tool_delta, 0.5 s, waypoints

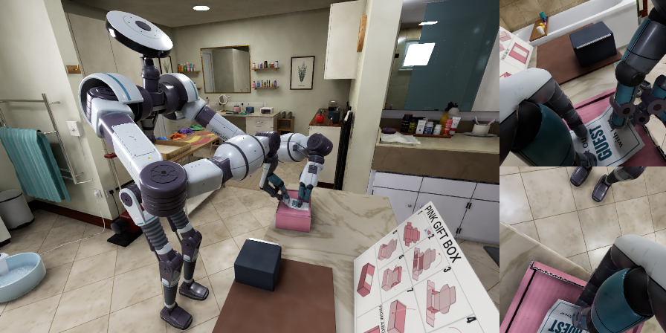R 133 483 831, 68 71 -20, -62 70 36, 0, tips 22 49 153, 25 66 155, 9 55 82. L 199 494 813, -20 98 4, 24 1 97, 11, tips 22 -36 153, 23 -80 155, 8 -54 93. Base. Camera 585, -1 38 93, 100 3 0

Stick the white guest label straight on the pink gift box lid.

R500500501500500500500t502508498i502491497m500500498 L498501512500500500499t499500500i500500500m500500500 B500500500
